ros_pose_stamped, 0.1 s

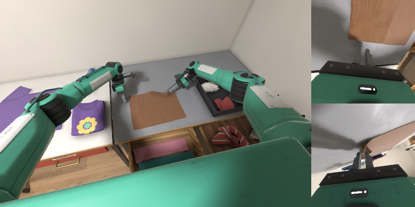R 697 -240 831, -15 77 -62, -98 -3 20, 14. L 680 68 831, -29 -7 -96, -96 -3 29, 14. Base. Head -12 54. Camera 129 -17 1507, 57 -12 -81, -21 -98 0
right_pose: {position: {x: 0.6973, y: -0.2396, z: 0.8307}, orientation: {x: -0.615, y: 0.657, z: 0.367, w: 0.234}}
right_gripper: {position: 0.0138}
left_pose: {position: {x: 0.6800, y: 0.0678, z: 0.8307}, orientation: {x: 0.712, y: -0.686, z: -0.081, w: 0.125}}
left_gripper: {position: 0.0139}
base: {forward: 0.0000, left: 0.0000, turn_left: 0.000}
head: {pan: -0.211, tilt: 0.942}

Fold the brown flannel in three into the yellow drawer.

right_pose: {position: {x: 0.6986, y: -0.2392, z: 0.8309}, orientation: {x: -0.616, y: 0.658, z: 0.365, w: 0.233}}
left_pose: {position: {x: 0.6807, y: 0.0677, z: 0.8308}, orientation: {x: 0.713, y: -0.686, z: -0.078, w: 0.123}}
